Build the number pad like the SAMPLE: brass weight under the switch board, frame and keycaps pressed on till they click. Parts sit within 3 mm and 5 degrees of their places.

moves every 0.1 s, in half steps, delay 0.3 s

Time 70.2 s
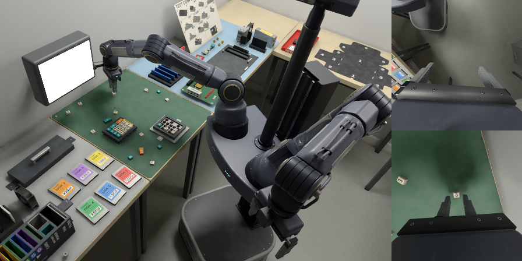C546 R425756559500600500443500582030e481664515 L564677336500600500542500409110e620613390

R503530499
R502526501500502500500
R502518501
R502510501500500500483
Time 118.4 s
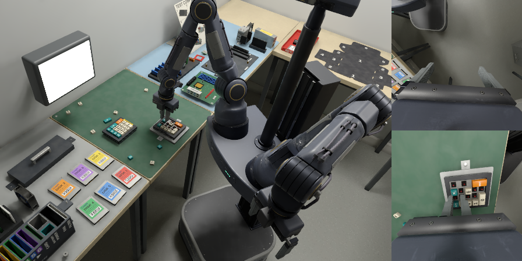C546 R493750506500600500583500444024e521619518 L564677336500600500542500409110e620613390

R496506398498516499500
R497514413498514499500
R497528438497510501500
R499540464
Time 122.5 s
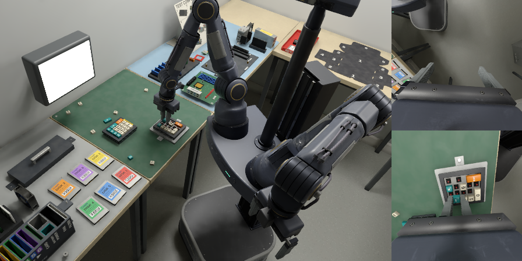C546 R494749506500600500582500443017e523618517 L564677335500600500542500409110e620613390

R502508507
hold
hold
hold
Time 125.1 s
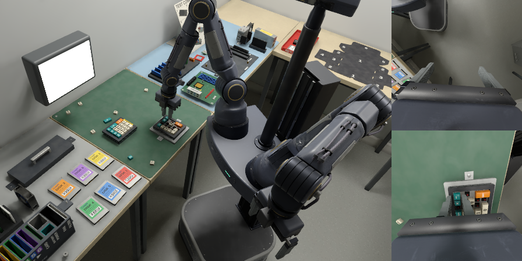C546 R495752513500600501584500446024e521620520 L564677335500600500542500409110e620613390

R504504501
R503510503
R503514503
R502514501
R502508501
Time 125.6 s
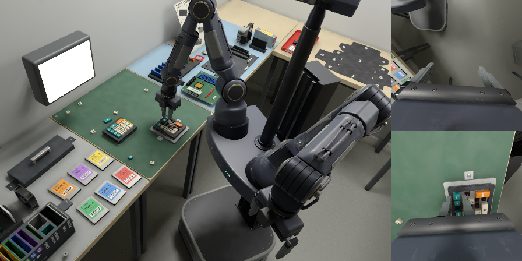C546 R495753513500600500584500446024e521620521 L564677335500600500542500409110e620613390

hold
hold
hold
hold
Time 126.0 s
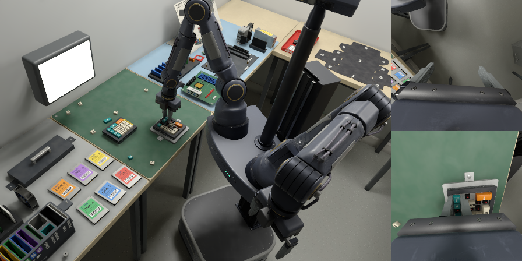C546 R496755514500600500584500446017e518622520 L564677335500600500542500409110e620613390

hold
hold
hold
hold
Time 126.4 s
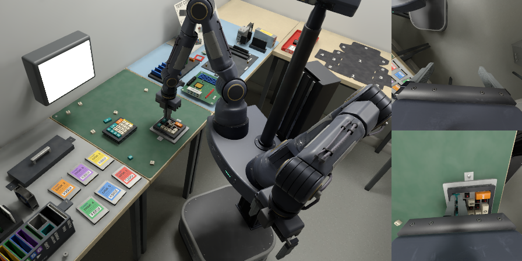C546 R496754513500600500584500446005e519621520 L564677335500600500542500409110e620613390

R499500502
hold
hold
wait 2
R502492501
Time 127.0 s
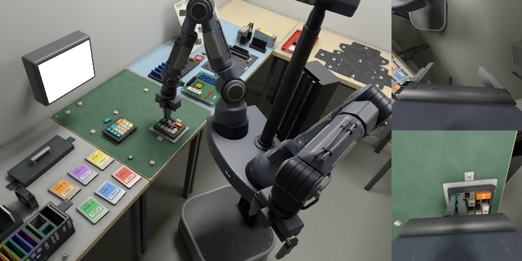C546 R495754514500600500584500446005e519621521 L564677335500600500542500409110e620613390

R500482500500502500525
R489476496499508502500
R471476491499518502500
R443482481500536500500 L502500501
R416488474500554500500
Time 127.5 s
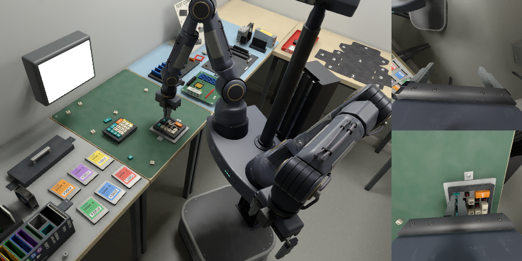C546 R495752513500600500584500445005e521620521 L564677335500600500542500409110e620613390

R393494467500566500500
R380496463500576500500
R374498461500580500500
R374500461500580500500
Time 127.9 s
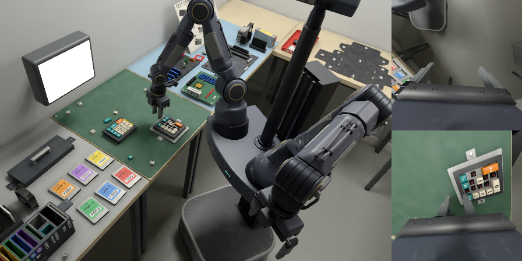C546 R481749509500600500564500423030e519620518 L564677335500600500542500409110e620613390

R374500461499580502500
R372498460499580502500
R374496461499580502500
R374498461499580502500
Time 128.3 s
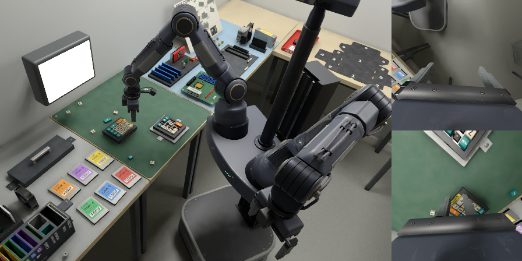C546 R458748502501600500519500402030e506628507 L564677335500600500542500409110e620613390

R383504464499574502500
R402512472499562502500
R427528480499544502500
R455540489499528502500
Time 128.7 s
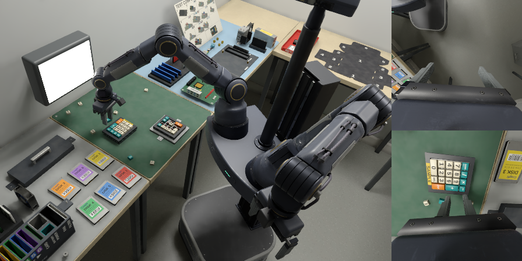C546 R431748494501600500461500408030e493642494 L564677335500600500542500409110e620613390

R480532496
R494516500501504503500
hold
R501500503499500502500
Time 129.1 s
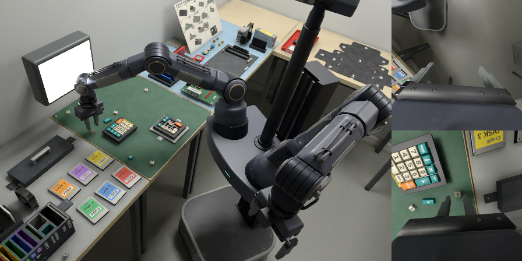C546 R415755489501600500431500427030e484658489 L564677335500600500542500409110e620613390

R501498503
hold
hold
hold
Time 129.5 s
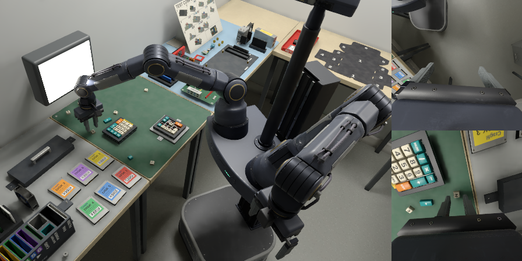C546 R414756489500600500431500428030e483660489 L564677335500600500542500409110e620613390

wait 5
R502512501
R504526501
R504530501
R502524501
R502516501
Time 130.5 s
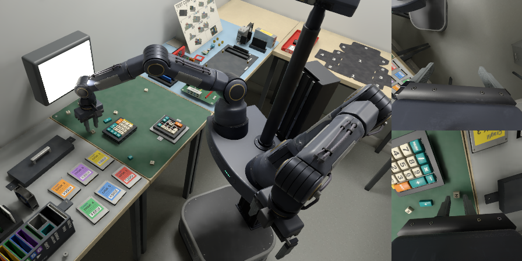C546 R414758489500600500431500428030e483660489 L564677335500600500542500409110e620613390

R502510501500500500483
hold
hold
hold
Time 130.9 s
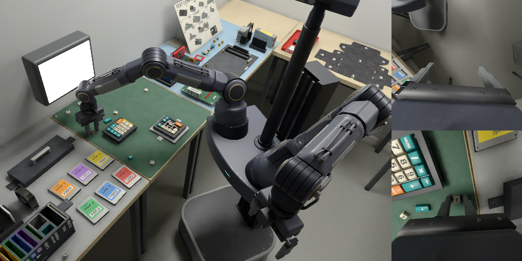C546 R414763489500600500431500428030e482663489 L564677335500600500542500409110e620613390

R502496501
R502486501
R504472501500500500495
R514448502
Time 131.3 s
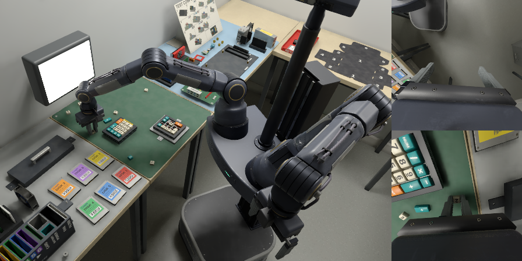C546 R414763489500600500431500428017e481663489 L564677335500600500542500409110e620613390

R528432505500498500500
R554438507500496500500
R581458510501496498500
R604478511501494498500
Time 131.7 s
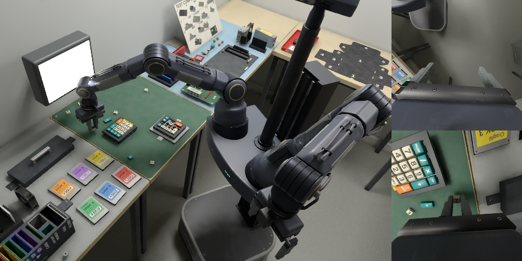C546 R416756489500600500431500428017e483659489 L564677335500600500542500409110e620613390

R613494514501492498500
R621500515500492500500
R621500515500492500500
R623500515501492498500e556446510
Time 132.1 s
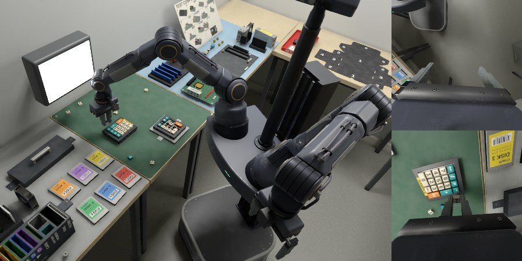C546 R433748491500600500434500425017e493642490 L564677335500600500542500409110e620613390

R621500515501494498500
R624500513501494498500
R620500514501492498500
R620500514501492498500
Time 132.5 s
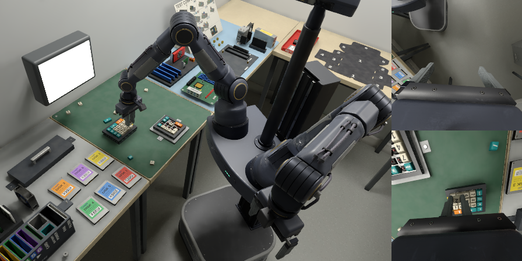C546 R459748493500600500439500421017e505629493 L564677335500600500542500409110e620613390

R620500514500492500500
R609502515500494500500
R595504512501494498500
R566506509
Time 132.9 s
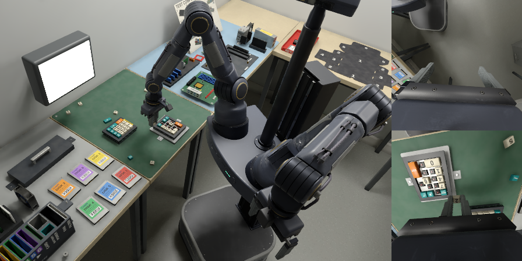C546 R484748496500600500443500418017e517620497 L564677335500600500542500409110e620613390

R542508506
R520508502
R508508502
R501506503
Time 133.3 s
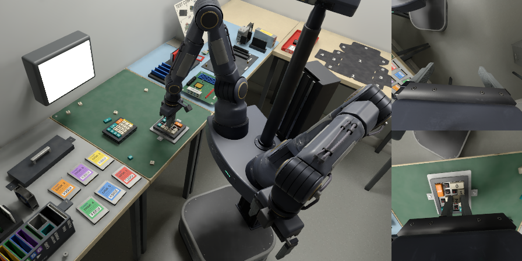C546 R501749497500600501446500416017e524616500 L564677335500600500542500409110e620613390

hold
hold
R502498501
hold
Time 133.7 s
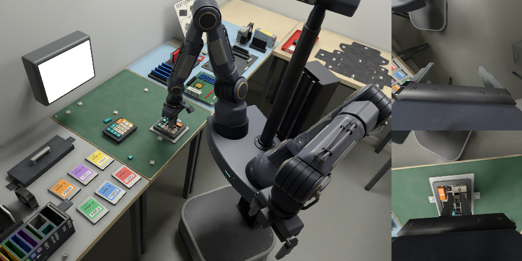C546 R502751498500600501446501416017e523617500 L564677335500600500542500409110e620613390

R502500501500498500500
R502504501497498501500
R501510503
R501510503
R501510503
R502506501
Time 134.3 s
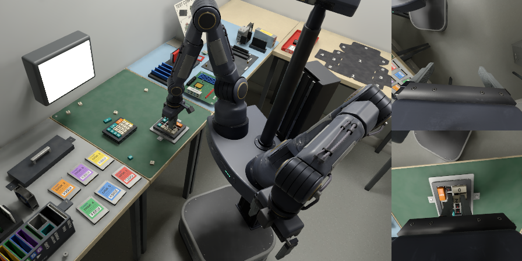C546 R502752497500600500446500416017e522617500 L564677335500600500542500409110e620613390

R502504501500500500510
hold
R501498503500500500507
R501494503
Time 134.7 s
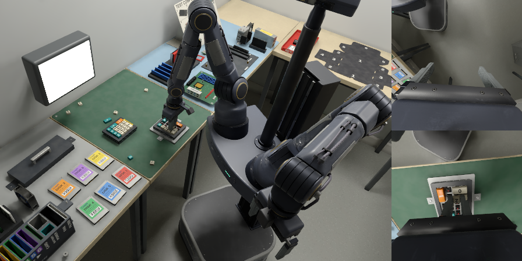C546 R502753498500600500446500416017e520618500 L564677335500600500542500409110e620613390

R502492501
R502492501
R499494502
hold
